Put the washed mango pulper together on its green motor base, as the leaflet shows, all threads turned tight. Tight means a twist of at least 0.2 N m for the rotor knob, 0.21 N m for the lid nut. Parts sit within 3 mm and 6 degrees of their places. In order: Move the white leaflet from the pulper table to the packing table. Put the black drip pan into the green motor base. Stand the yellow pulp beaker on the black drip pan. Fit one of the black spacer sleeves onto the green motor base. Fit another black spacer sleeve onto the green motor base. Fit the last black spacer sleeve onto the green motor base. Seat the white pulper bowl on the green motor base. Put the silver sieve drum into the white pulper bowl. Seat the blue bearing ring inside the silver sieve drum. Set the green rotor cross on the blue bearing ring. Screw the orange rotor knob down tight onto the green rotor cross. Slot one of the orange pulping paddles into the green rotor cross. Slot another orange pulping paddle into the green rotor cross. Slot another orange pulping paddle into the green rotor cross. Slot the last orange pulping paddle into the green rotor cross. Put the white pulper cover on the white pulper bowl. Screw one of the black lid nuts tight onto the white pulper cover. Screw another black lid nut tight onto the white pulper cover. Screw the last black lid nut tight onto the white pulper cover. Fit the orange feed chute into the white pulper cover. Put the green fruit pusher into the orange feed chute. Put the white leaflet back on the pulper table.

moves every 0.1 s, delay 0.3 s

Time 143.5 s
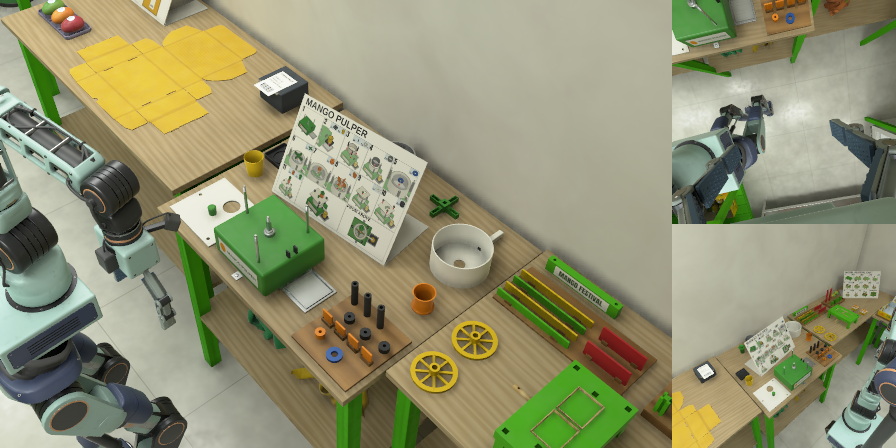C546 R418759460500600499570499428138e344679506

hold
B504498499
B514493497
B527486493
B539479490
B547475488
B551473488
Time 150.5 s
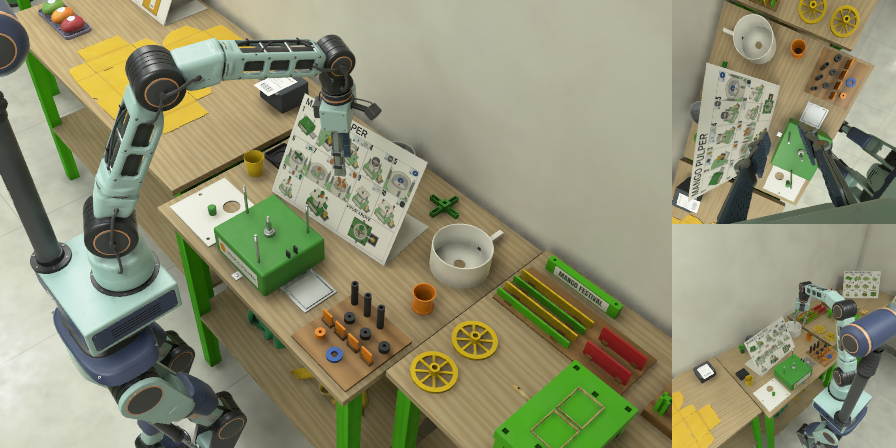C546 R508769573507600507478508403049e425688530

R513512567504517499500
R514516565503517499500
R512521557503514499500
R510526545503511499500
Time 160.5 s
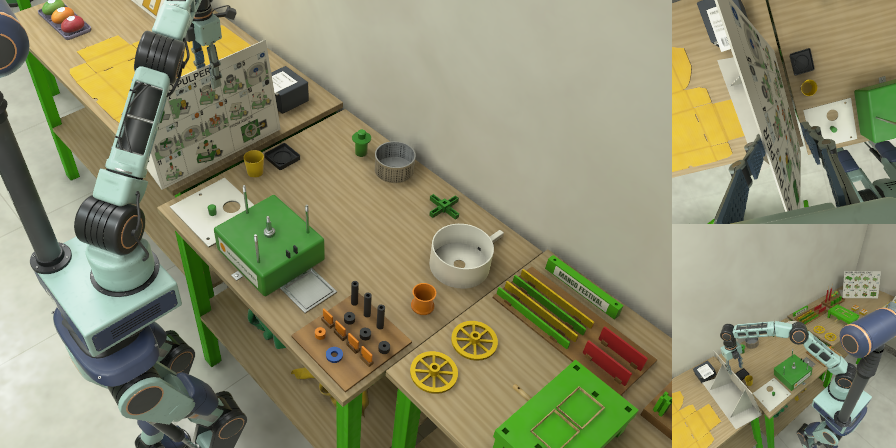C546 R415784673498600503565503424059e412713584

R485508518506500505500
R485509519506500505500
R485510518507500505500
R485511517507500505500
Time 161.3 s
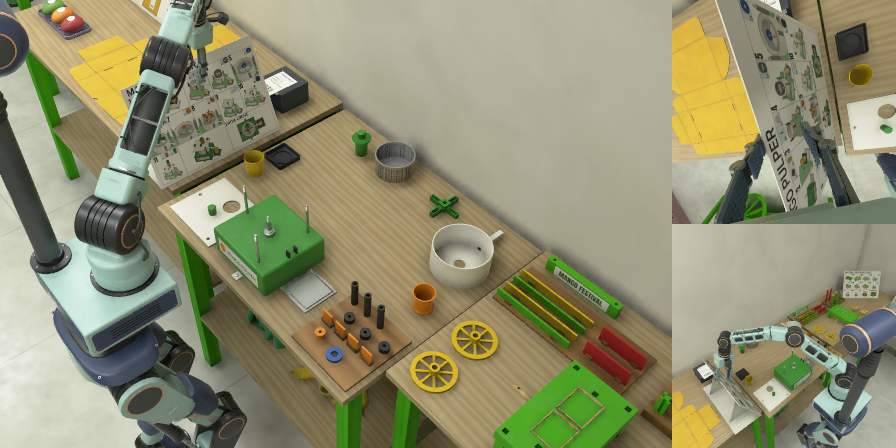C546 R402792690483597520563526427059e412719588

R495488506
R501480498501500501500
R505478495
R505481495
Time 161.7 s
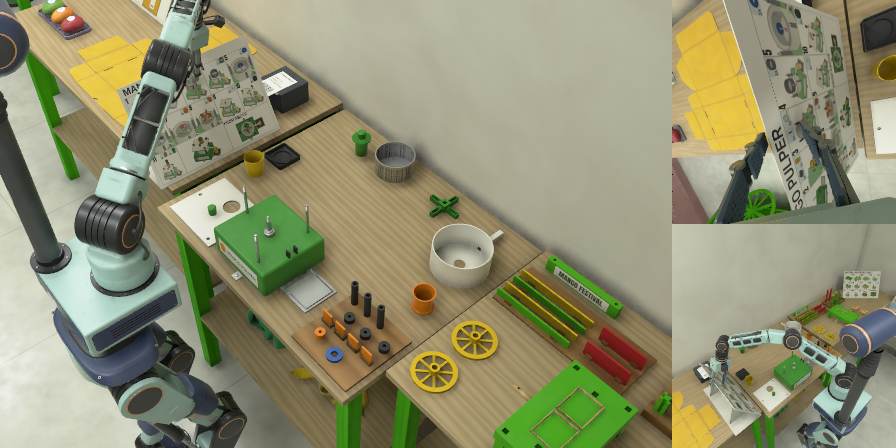C546 R397794696478594525561533428059e411723591

R502490497
hold
hold
hold
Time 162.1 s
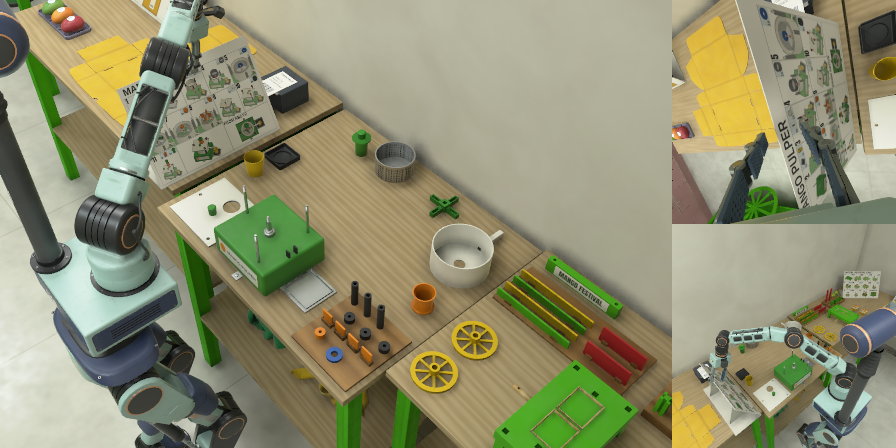C546 R398786695477594526561535429059e412720589

hold
R504493499500500499500
R511489497499500498540
R523499493498500497540
R535518489496500496540
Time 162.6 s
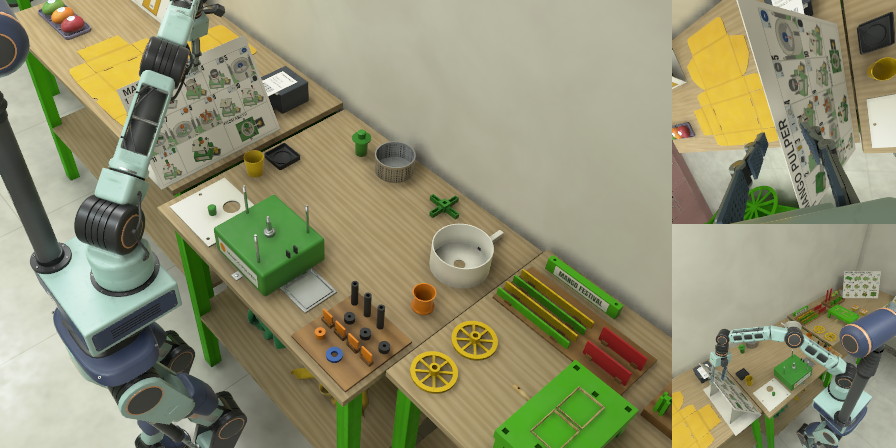C546 R398785695477594526561535429059e412719589

R544534487495501495534
R547544486495500494500
R548548485496500493500e520511500
R547548485496500493500
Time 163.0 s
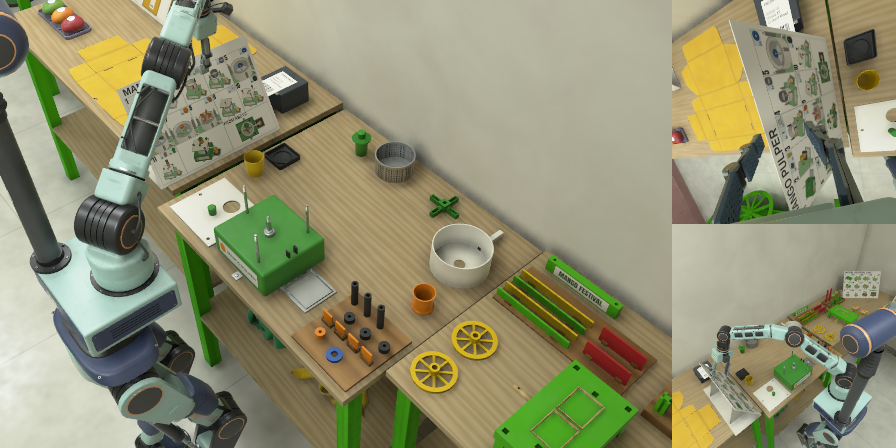C546 R407786692482595523562530428078e414720588

R547548485496500494500
R547548486495500494500
R548549486495501493500
R546548486496501493500
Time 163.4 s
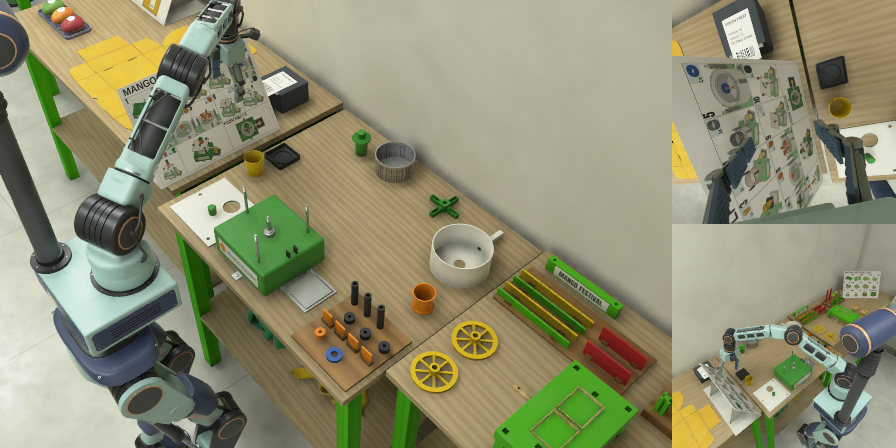C546 R428806686491598517564519426100e422725588

R542549487497500494500
R538550488497500495500
R528547491497500496500
R516540495498500497500
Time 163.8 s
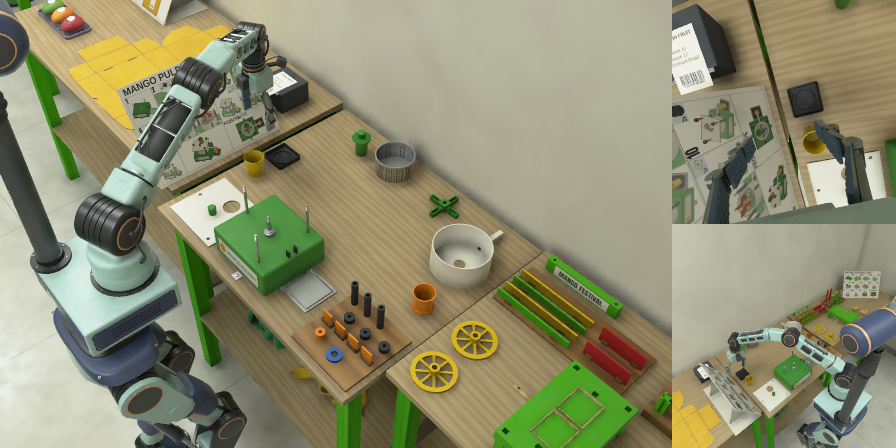C546 R449827680500599510565508424100e428735591

R507529498
R503519500
R500509500
hold
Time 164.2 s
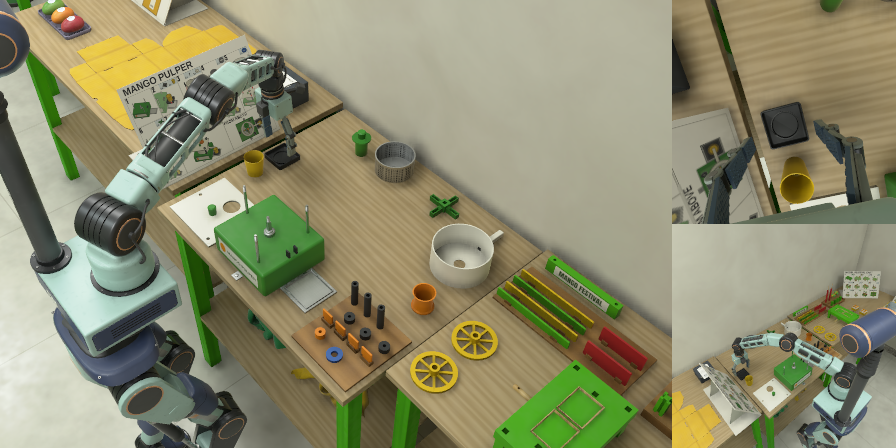C546 R461847676505600506565501424100e431748594

hold
hold
R500507500
R499513501501500499460
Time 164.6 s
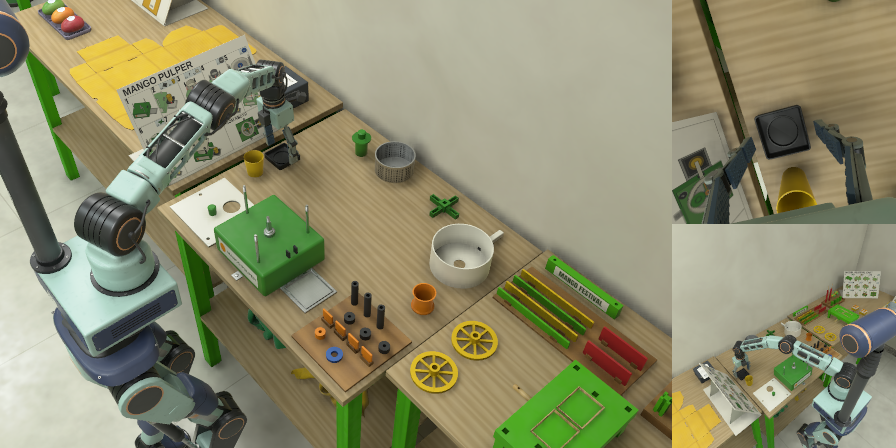C546 R462852676506600506565500424100e431752594

R499511501501500499460
R500504500500500500460
R501501499500500500460
R500500500500500500490
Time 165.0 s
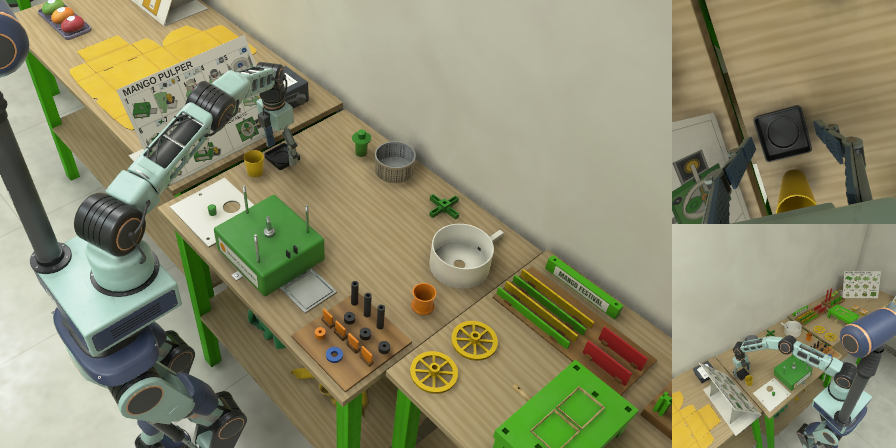C546 R462855676506600506565501424098e431753595

R500500500500500500490
R500501500500500500490
hold
hold
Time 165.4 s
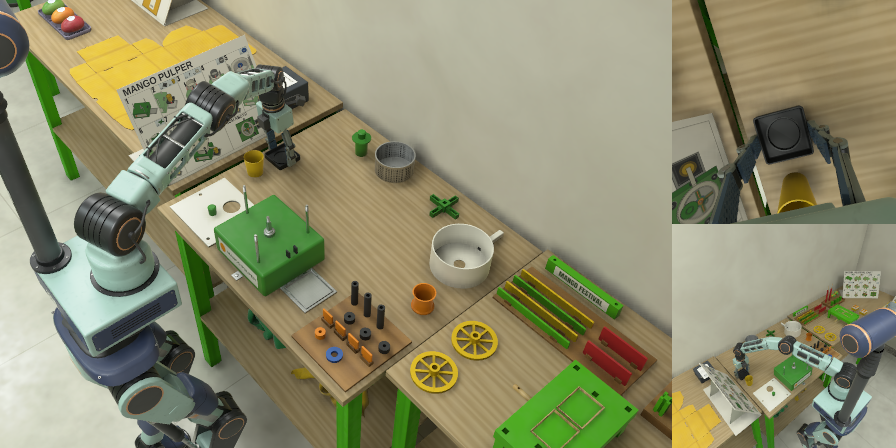C546 R461856676507600506565500424079e431753595

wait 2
R500489500
R500475498500499500500
R502457491500497500500
R504449480499493501500e510455478
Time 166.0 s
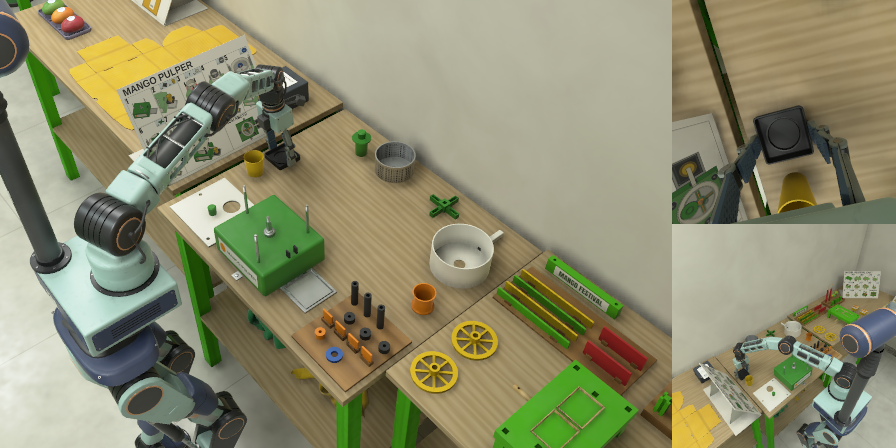C546 R461856676507600506565500424079e431753595

R507450467499488501500
R509457455499484501500
R510465447499482501500
R510471443498480501500
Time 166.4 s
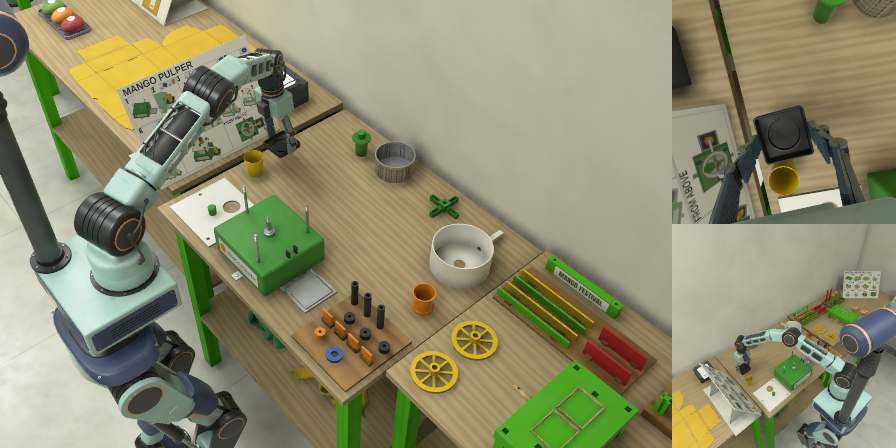C546 R463838670506600507571500430079e433739589

R511474440498479501500
R511475440498479502500
R511476440498479502500
R511476440498479501500
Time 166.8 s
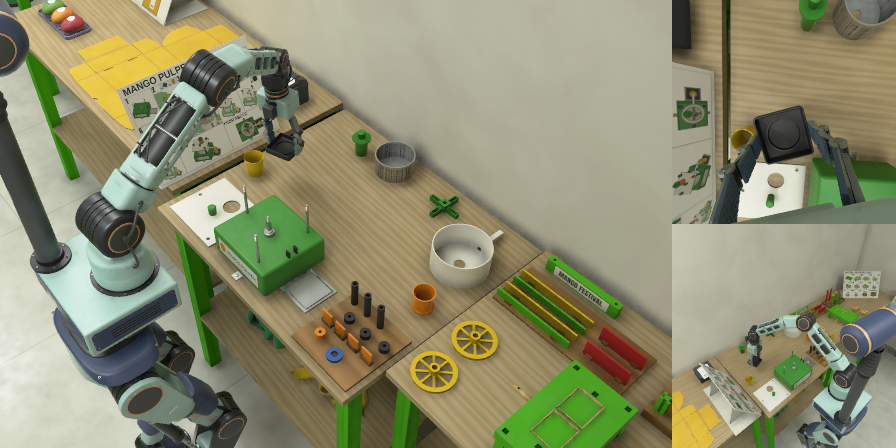C546 R467823647505600508588500452079e438716570

R511476441499479501500e499477451
R511477441499479501500
R512478440499479501500
R511480439499478501500
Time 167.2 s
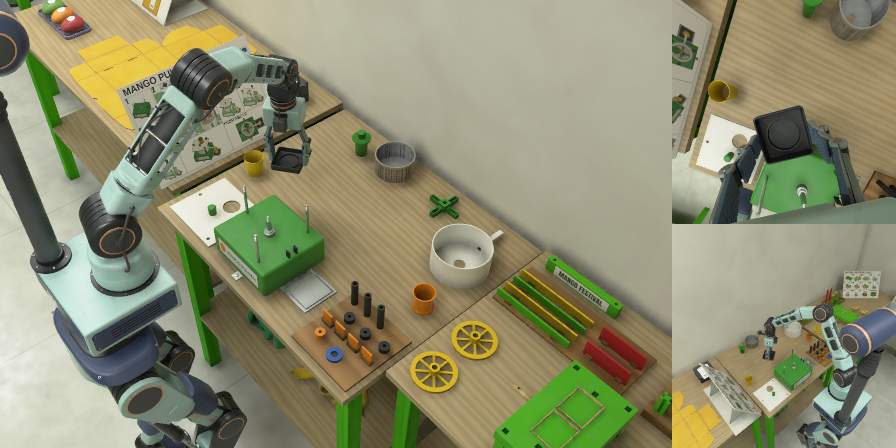C546 R472813621502600507598499482079e439702549

R511485438500478502500
R512490438500478502500
R512499438500478501500
R511509439500478500500
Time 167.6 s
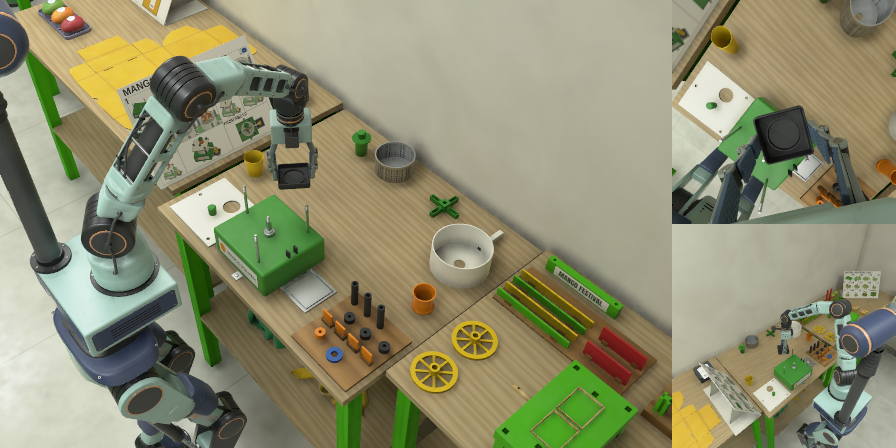C546 R477804595499600507599500514079e435693529

R511522443500480500500e505504470
R510534449500482500500
R508545460501486501500
R505553470500489500500
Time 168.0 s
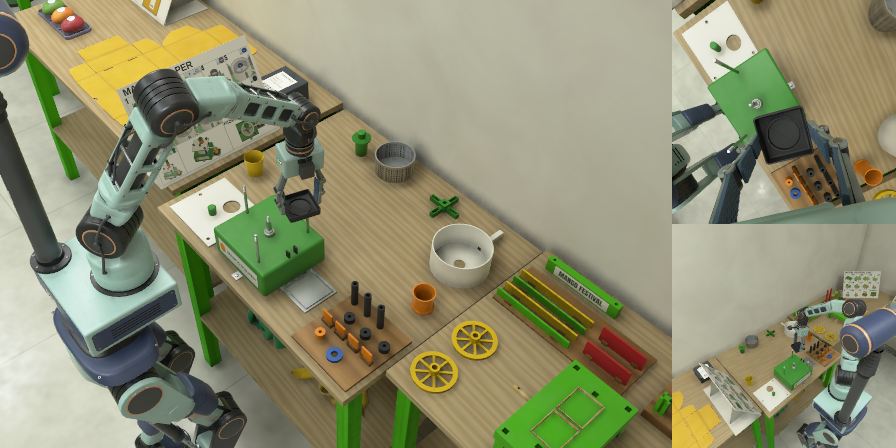C546 R483805568496600507589500545079e431689514

R504560479500492499500
R503560487500495499500
R501554492
R500544497
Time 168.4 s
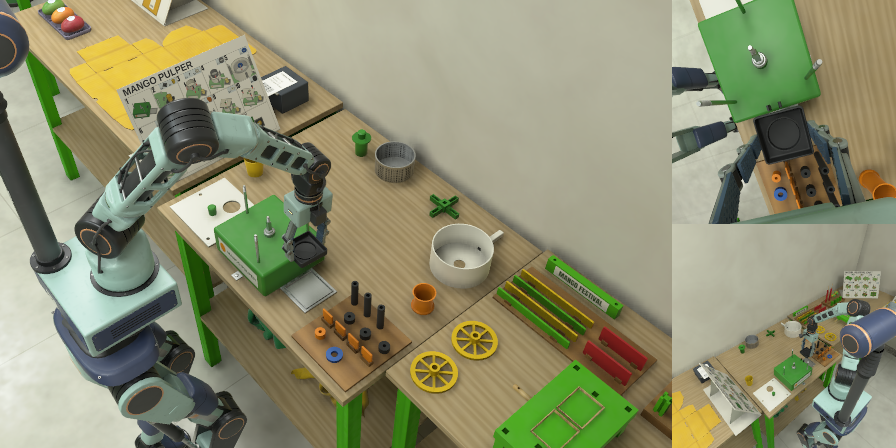C546 R486826552494600507578501562079e440697504

R499531499
R500519500
R500509500
hold
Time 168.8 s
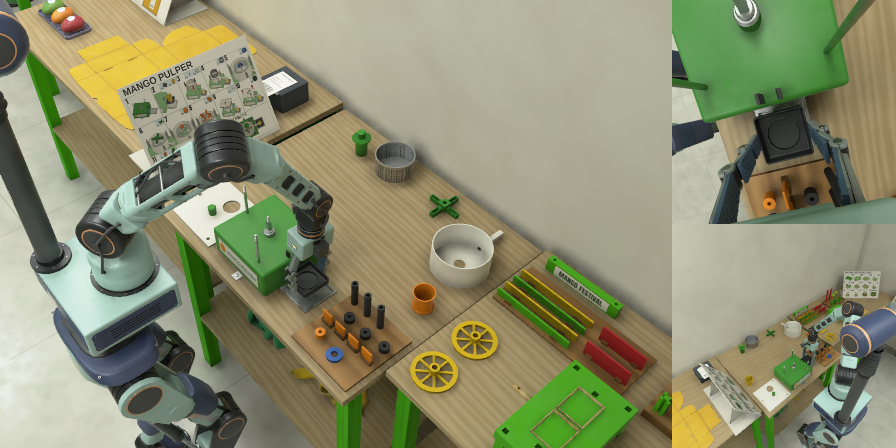C546 R486848549493600507576501565079e454708504

hold
hold
R501503500
R502507500501500500500
R502509500
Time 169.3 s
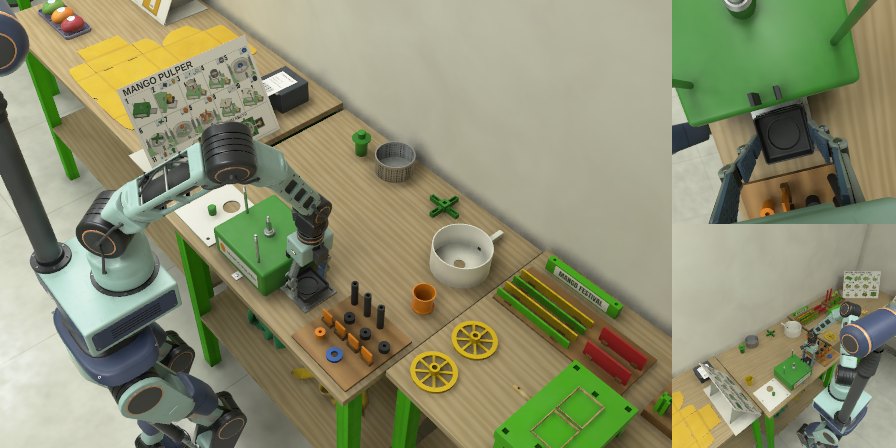C546 R486852549494600507576500565079e456711506

R501507500
R500504500
hold
hold
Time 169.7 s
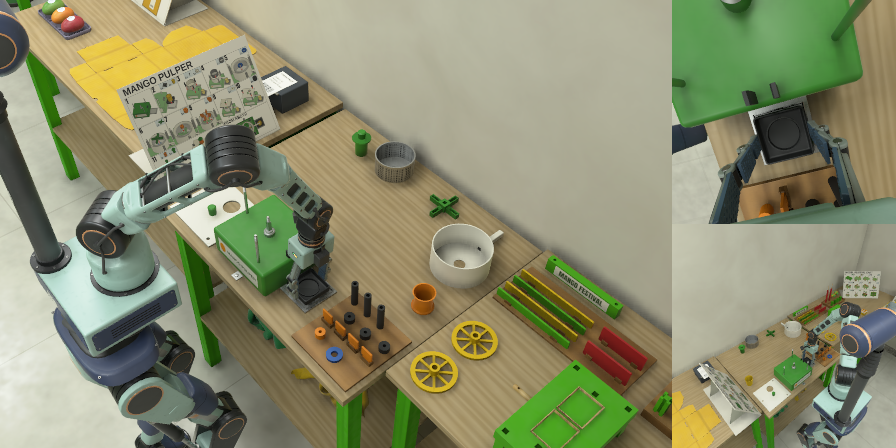C546 R487854549494600508576500565079e458713506

R500502500500500501513
hold
R500501500
hold
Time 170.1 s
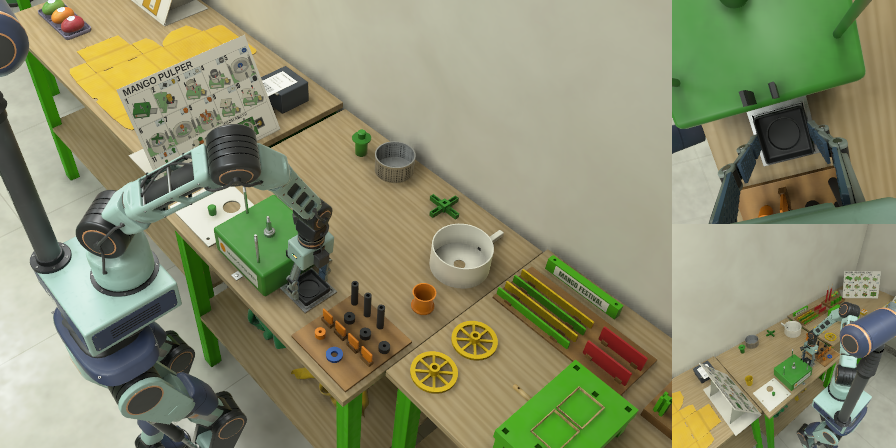C546 R487855549495600507576499565079e458713507

R500494500
R500484500
R500468501
R499453503
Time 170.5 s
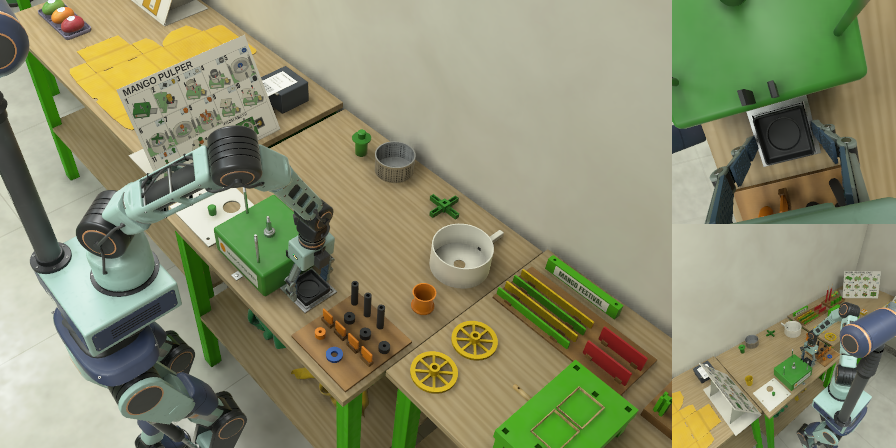C546 R487855549494600507576500565092e459714506

R497443506
R496439510
R494439517e466474500
R491441526500500500500e468477506
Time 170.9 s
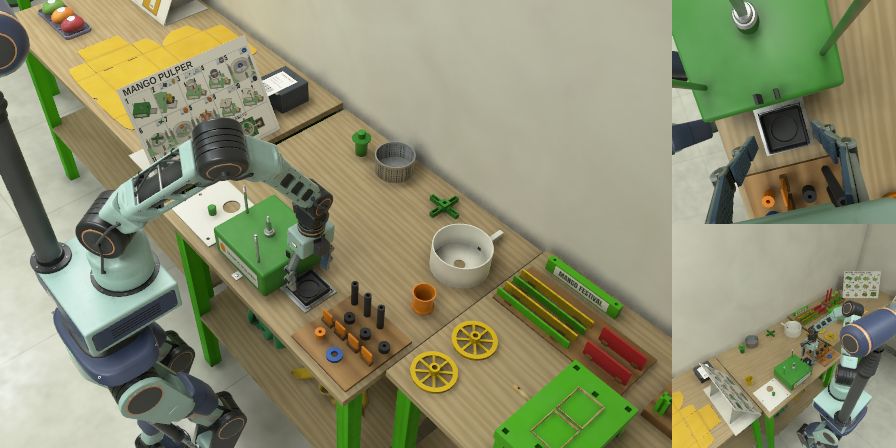C546 R487842550494600507576500564092e451706504

R486449535500500500488
R483459545499500500500
R481471553
R478484559499500500500
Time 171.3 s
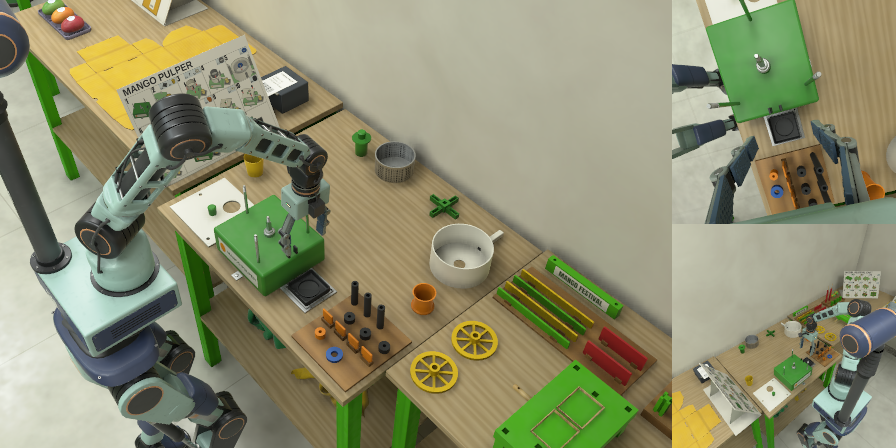C546 R484816557495600507576499564092e436693504

R477496560499500500500
R477505560499500500500
R477512560
R477517559500501499500
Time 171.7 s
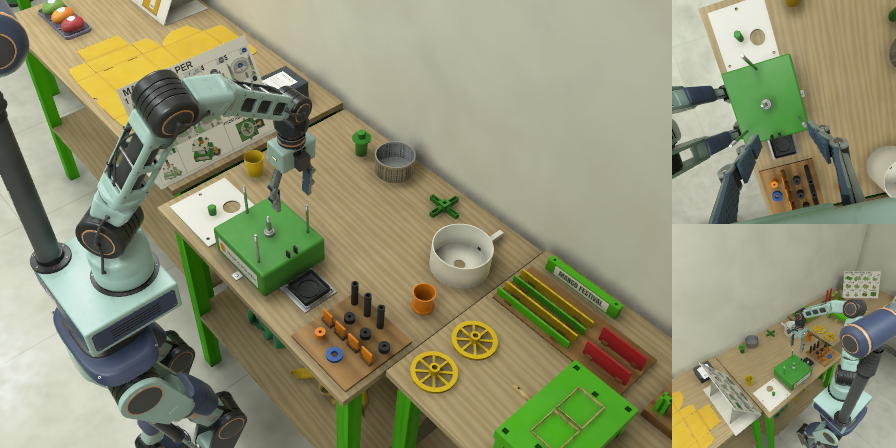C546 R475803578496600505577499564080e431689515

R478520558499501499500
R478521558499500499500
R478521558500500498500e511524545
R478521557500500498500
